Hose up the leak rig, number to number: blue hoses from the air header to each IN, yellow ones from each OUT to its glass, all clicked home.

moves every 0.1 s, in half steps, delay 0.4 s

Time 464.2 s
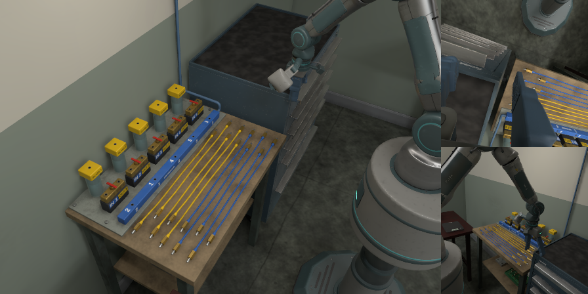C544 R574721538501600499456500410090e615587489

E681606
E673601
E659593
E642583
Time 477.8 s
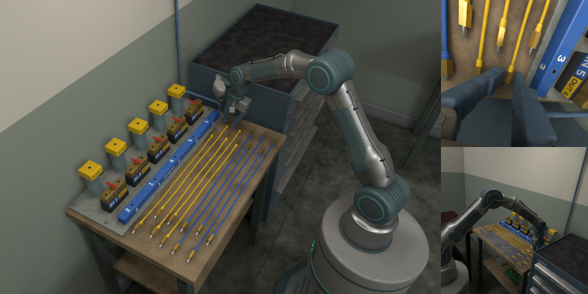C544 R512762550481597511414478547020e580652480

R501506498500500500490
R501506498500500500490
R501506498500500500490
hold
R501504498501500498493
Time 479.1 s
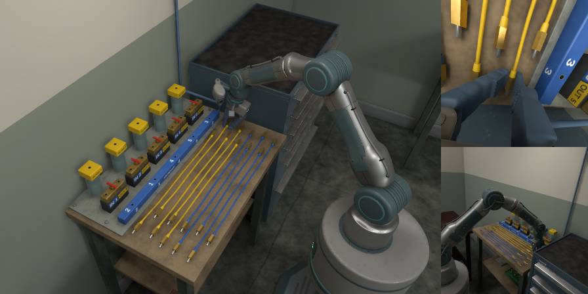C544 R512765550481598511414478547013e579653481

R499452491
R497458490
R498478493
hold
R501496498
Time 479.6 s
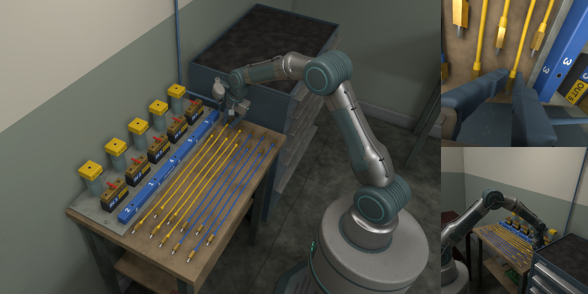C544 R512763550481598511414478546013e579652480

hold
hold
R481470482508484497500
R463444464516466491500
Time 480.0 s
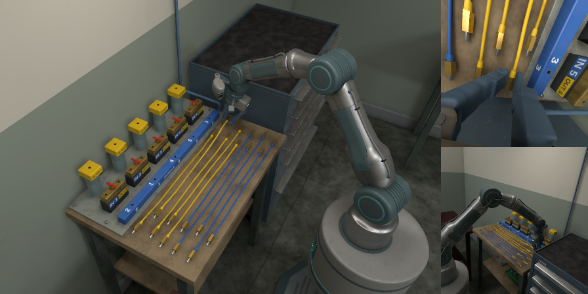C544 R512758548481597512414478546013e581650478

R454430454526450484500
R456436458531440480500
R460440463533434478500
R463442465533434475500
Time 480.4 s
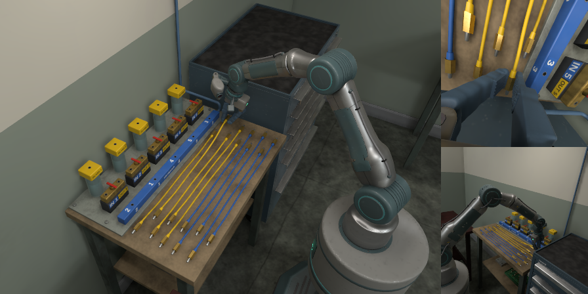C544 R509755547481597513411477539013e580649477

R465444465534436473500
R464446467534438473500
R466448468533438471500
R468450470534438469500
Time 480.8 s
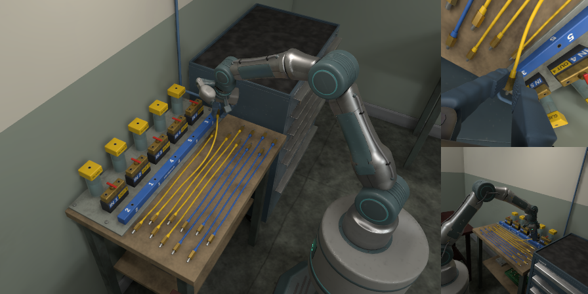C544 R500742539486595528401488493013e579645467

R466448471535440468500
R466450470537442465500
R466450471538442464500
R468450472538444464500
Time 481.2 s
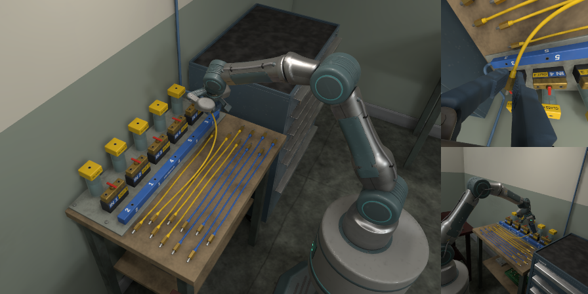C544 R493731532489589545415514450013e577642458

R469448471538446462500
R468448473539446461500
R467450471541448459500
R468450471542450460500
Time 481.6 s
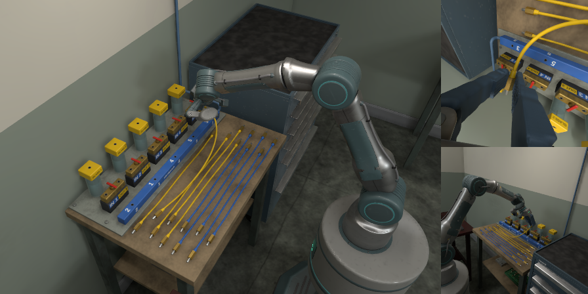C544 R485721527487578562450549428013e576640451

R465448471543452459500
R465448472545454458500
R461450471547456457500
R457452471548458456500
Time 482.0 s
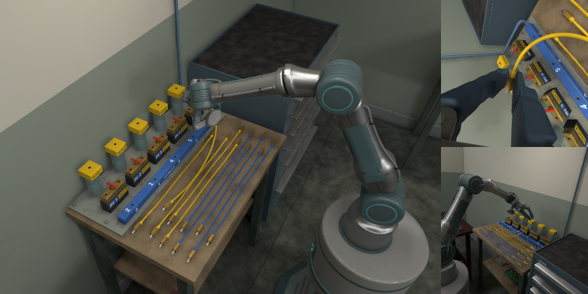C544 R478711521481563576496576436013e576639445

R450454470550460455500
R446458474552462457500
R438464475553464458500
R430474479554466457500
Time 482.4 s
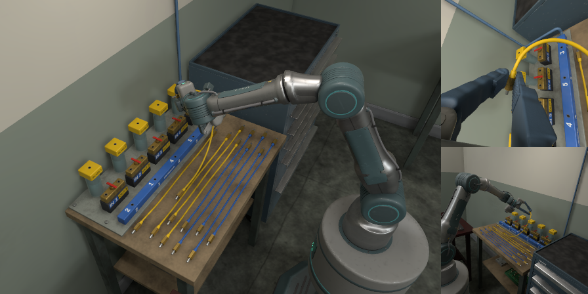C544 R470701515470544585539586469013e576638440

R423490485556470456500
R424510494556474454500
R429534504556476451500
R438554515555478450500
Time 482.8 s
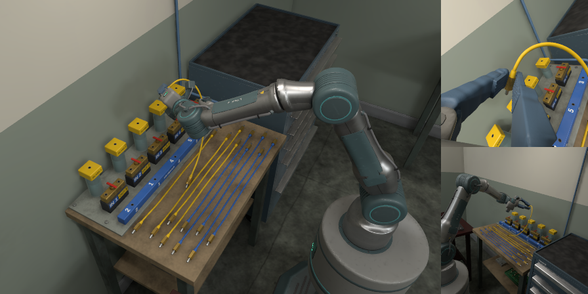C544 R457693509458524588569572513013e572641438

R451576527550482454500
R463590535540488462500
R477584532522494476500
R486564527
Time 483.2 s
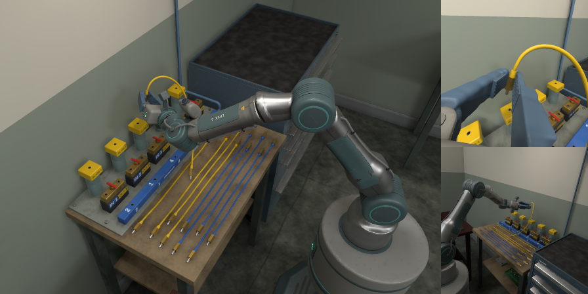C544 R441697508447506585582532548013e561649439

R494536515
R500516507
R503504502500500500500
hold
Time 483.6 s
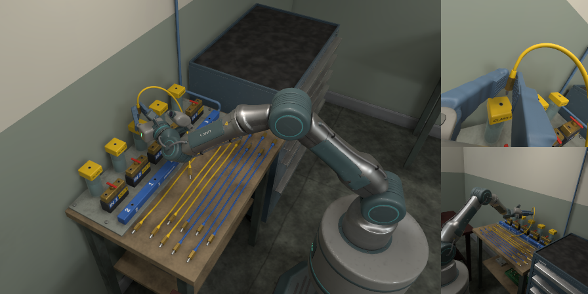C544 R433715515442500581581500558013e550661444

hold
hold
hold
hold
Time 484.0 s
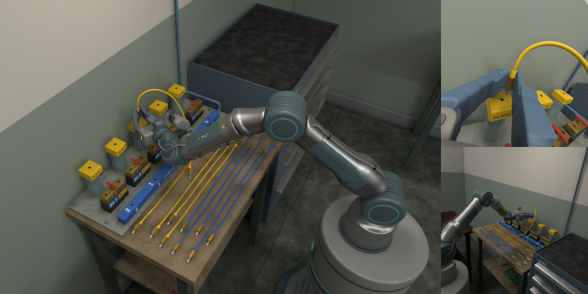C544 R433719516442500581581500558013e547664446

hold
R503496502
R505496504
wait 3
R494510501503498500500
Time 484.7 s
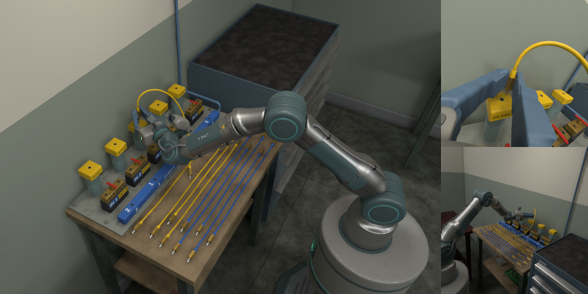C544 R433719516442500581581500558013e547664446

R488522503
R490526503
R499520502
R503516500
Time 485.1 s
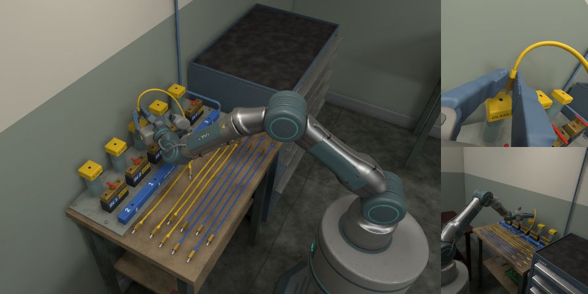C544 R433719516442500581581500558013e547664446

R503518500498500499500
hold
hold
R504514501498500496500
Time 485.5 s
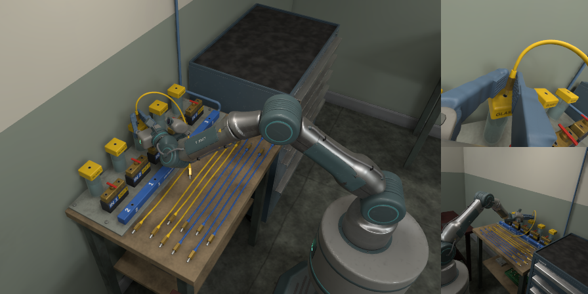C544 R431723517441499581581499559013e545668447

R503524502
R503532502496500495500
R503534502495500494500
R503542502
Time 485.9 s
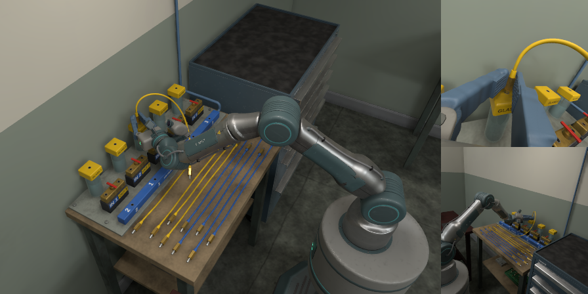C544 R431725517441499581581499559013e544669447

R503548502
R503548502
hold
hold
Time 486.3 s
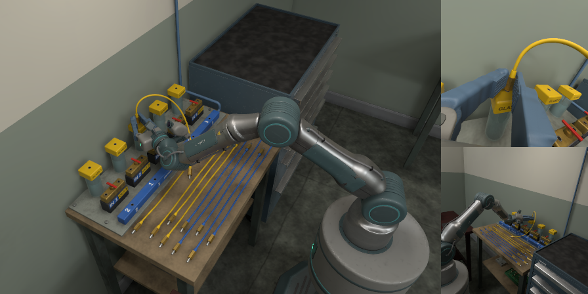C544 R431726517441500581581499559013e543670447

R503536502
R504524501498500493500
R504510501501500496500
R506500502501500498500
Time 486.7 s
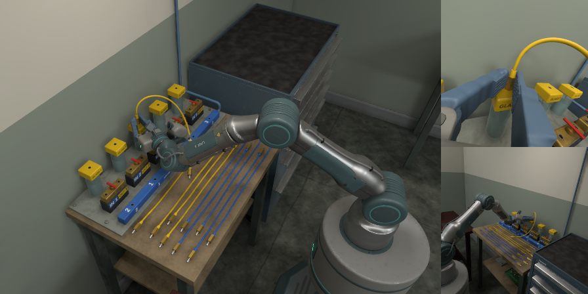C544 R431728517441500581581500559013e542671447

R506492502503500500500
R506490502
hold
hold
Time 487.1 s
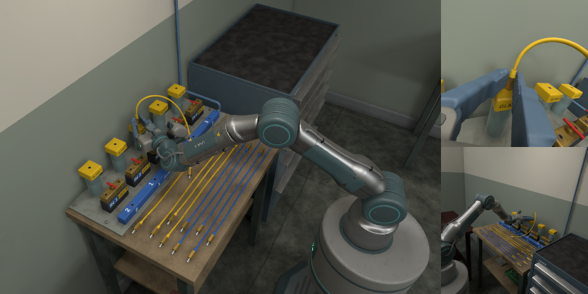C544 R430728517441500581581499559013e543671447

R506490502503500500517
hold
hold
R503496500
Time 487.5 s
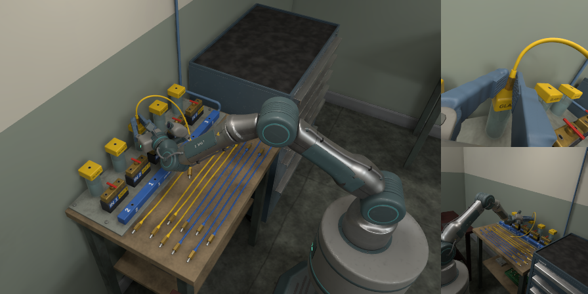C544 R430728517441500581581499559013e543670447

R513496485
R536492454
R560484425496506499500
R574474406491514496500
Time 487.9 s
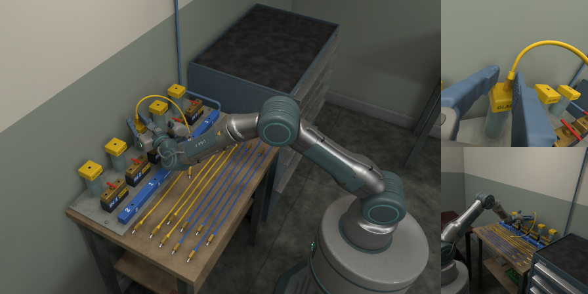C544 R431727517441499581581498559030e543670447

R581462405480526493500
R580452414468536490500
R578450426455542489500
R575452435446542492500
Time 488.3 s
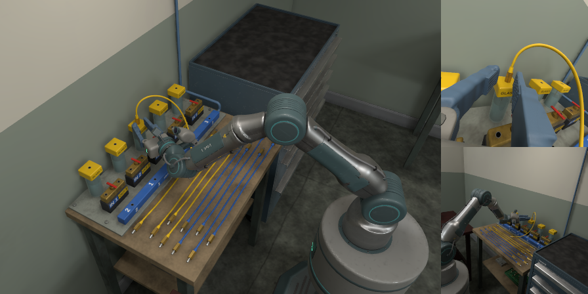C544 R439725506443501582582499557030e547664442

R574470436437538490500
R576498434429532484500
R571528432424524481500
R565550434421520479500
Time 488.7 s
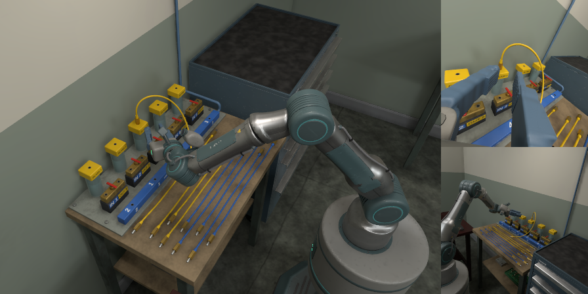C544 R455716489465524590594504535030e558651430

R561568438419516478500
R557580439419514478500
R550576443426512480500
R540564452440508484500
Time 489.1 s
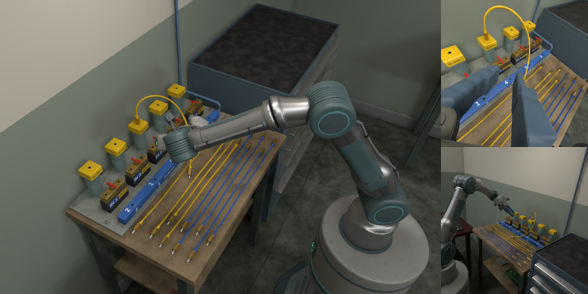C544 R470717476488568573599505512030e567643428

R529544467458506489500
R518526481478504493500
R509510493490502497500
R505502497
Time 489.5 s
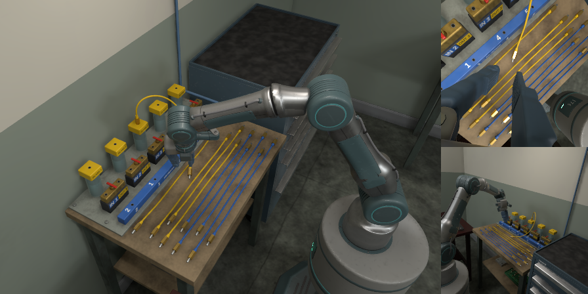C544 R481733464505596529600494503030e568643434

R504498499498500501500
hold
hold
hold
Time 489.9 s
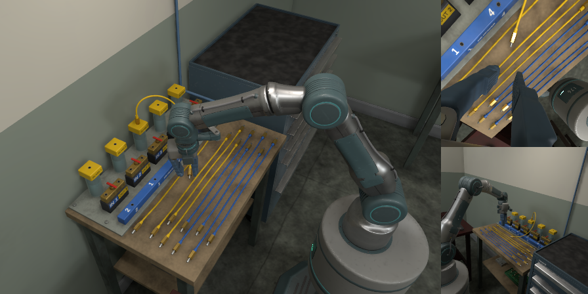C544 R483738460510598515599490502030e567644437

R506518526499504513500
R508538553498508527500
R511550570497512539500
R510550569499512542500
R511542557500510536500
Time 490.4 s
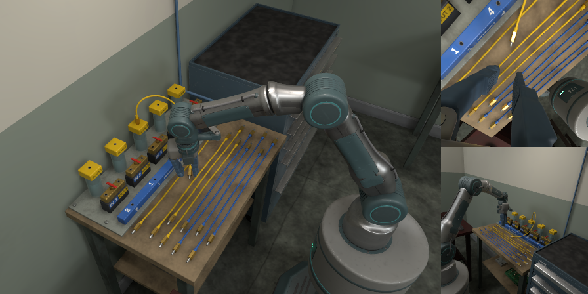C544 R483739460509599514600491502030e567644437

R508530543500506523500
R504516526501504513500
R503506513501502506500
hold
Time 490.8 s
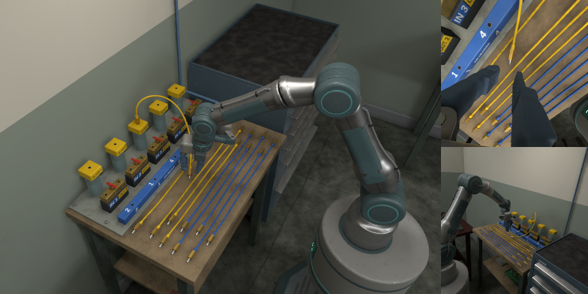C544 R485749474484598513598517494030e574640442

R502498500
hold
hold
hold
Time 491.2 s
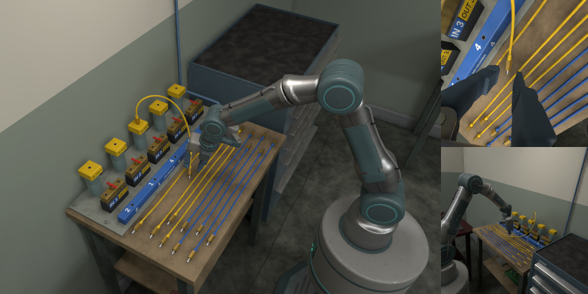C544 R486753479476596513596525492030e577639445

R494510523500506490491
R486524546502510478500
R482540558503512474500
R485544548502510478500
R491540531501506488500
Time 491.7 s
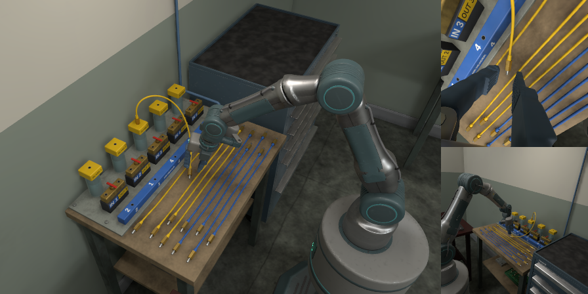C544 R486753479476596513596525492030e577639445

R497534514501502496500
R503518505
R502506501
R502502501
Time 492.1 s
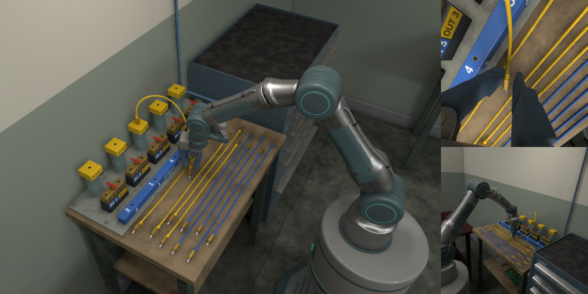C544 R482760489493599515598509485021e564648450

hold
R502502501500500500479
hold
hold
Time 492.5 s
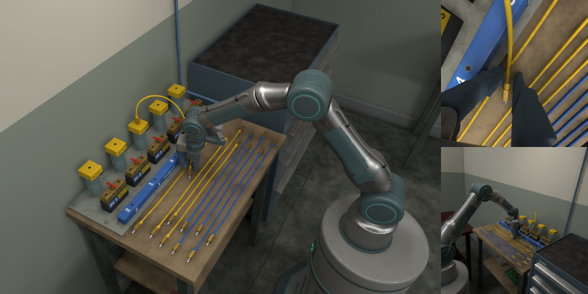C544 R482765490495599515598507484021e561651452

hold
hold
hold
hold
hold
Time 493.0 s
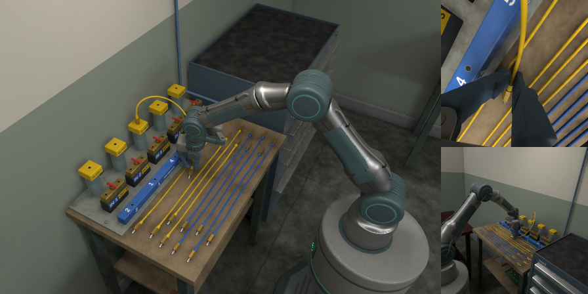C544 R482765490495599515598507484009e561651452

R502500501
R502488501
R502474501
R503458503
R502454507
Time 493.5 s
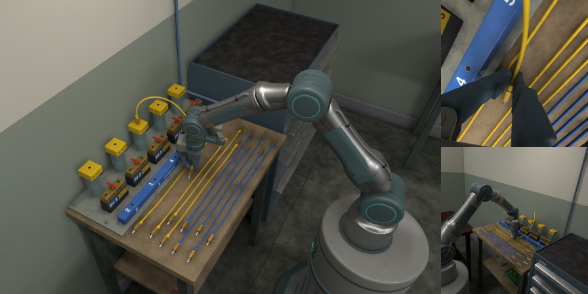C544 R482765490495599515598507484008e561651452

R502466507
hold
hold
hold
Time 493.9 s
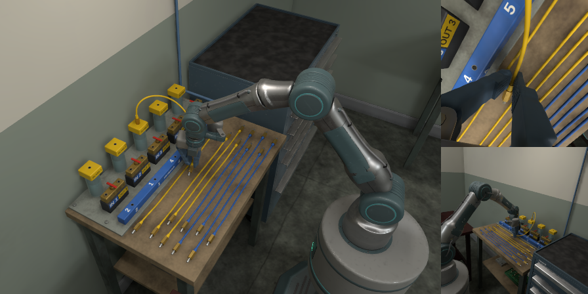C544 R482759491495599516598507484008e563650452

hold
hold
R501498498
hold
R501498498
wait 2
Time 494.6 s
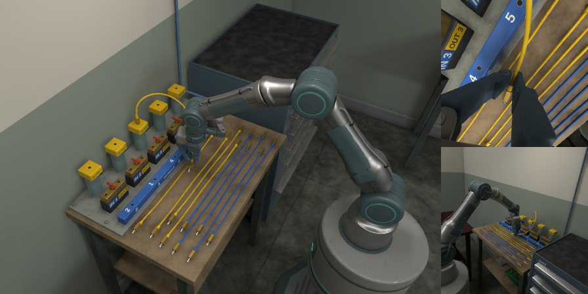C544 R482757492495599515598507484008e564649451

R483464487515492498500
R461430475532484496500
R449410468552478494500
R451414473565474493500
R452422475572472496500
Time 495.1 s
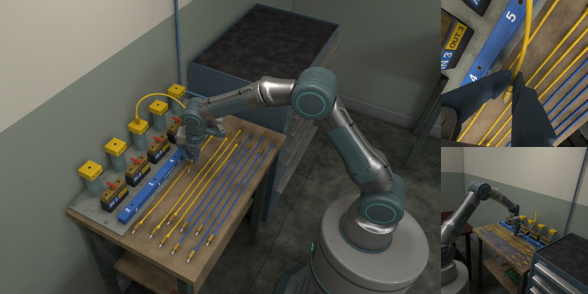C544 R482757491495599515598507484008e564649451

R450428475574472499500
R446436472573472503500
R441442467572470505500
R430456461571466511500
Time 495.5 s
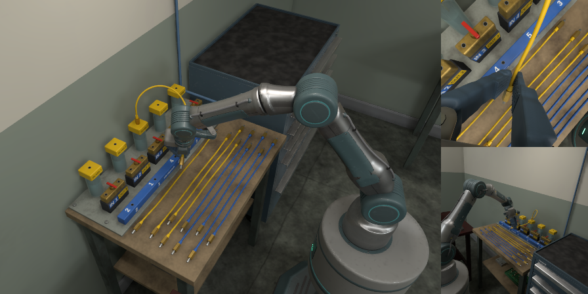C544 R473742486495589545600505501008e563648440

R421470463569464514500
R410488492558468515500
R408498531545476516500
R432504556526486511500
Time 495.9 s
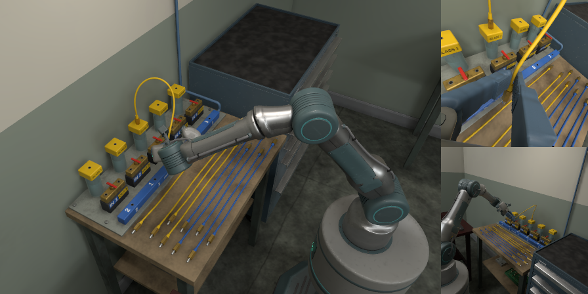C544 R461728481482556581597500522007e559650428

R461504557
R485500542
R495500524500498500500
hold
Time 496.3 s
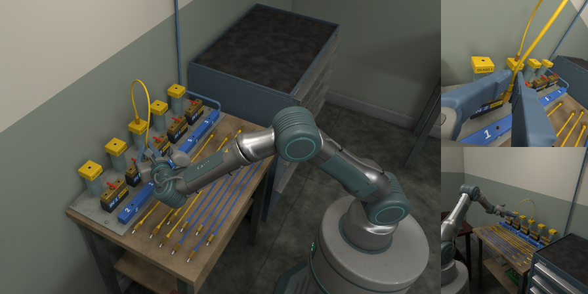C544 R443725478460517590591496541007e548661424

R503500504
hold
hold
hold
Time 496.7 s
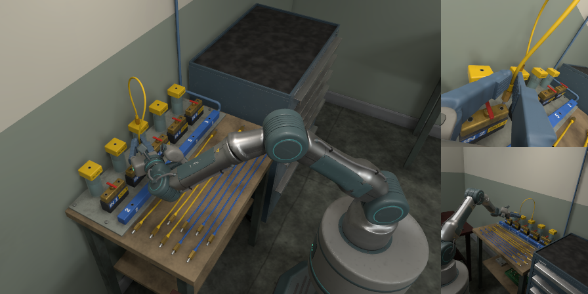C544 R437726487457512589590496544007e545665428

hold
hold
hold
R504496502
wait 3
R502510501503500499500
R502520501505500498500
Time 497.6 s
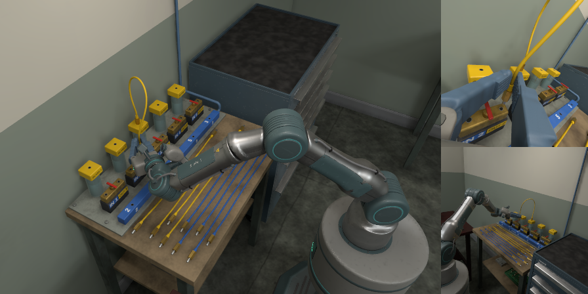C544 R437726487456512589590496544007e544665428

R502524501
R502518501
R504516502
R504516502
R504512502
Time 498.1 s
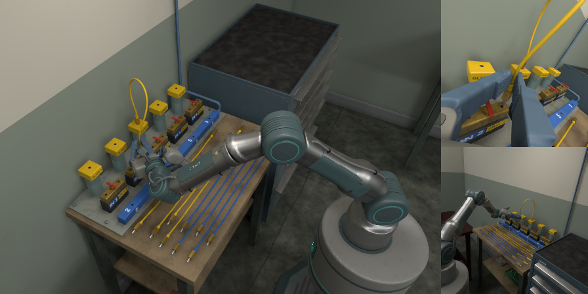C544 R437729487456510589589494544007e543667428

hold
hold
R503518504497500496500
R503526504495500496500
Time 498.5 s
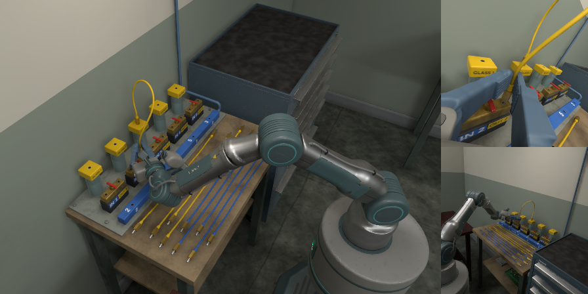C544 R437732487456509589589494544007e542669428

R503534504495500497500
R503538504495500497500
R501546503494500495500
R501552503
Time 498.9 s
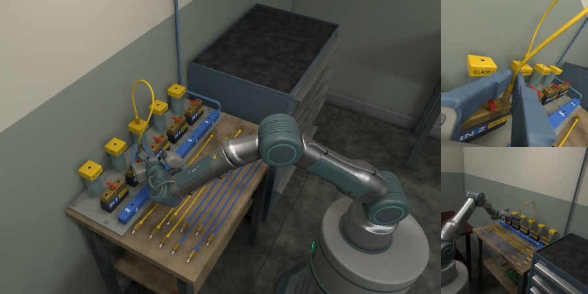C544 R437733487456510589589494544007e541670428

R503552504
R503544504
hold
R503542504
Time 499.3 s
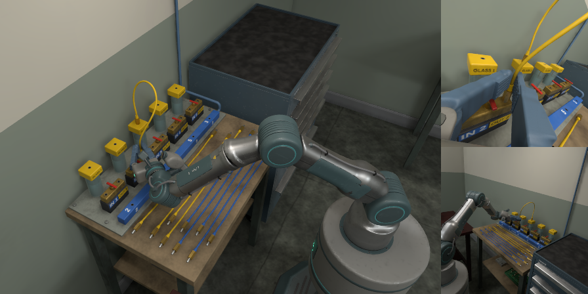C544 R436734487457511589590496544007e541671429

R503528504499502493500
R504512502503502495500
R505502503
R505494503503500499500
R505492503
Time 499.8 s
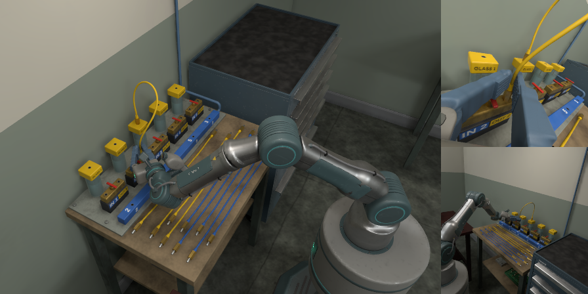C544 R436735487456511589589496545007e540671429

hold
hold
R505492503500500500523
hold
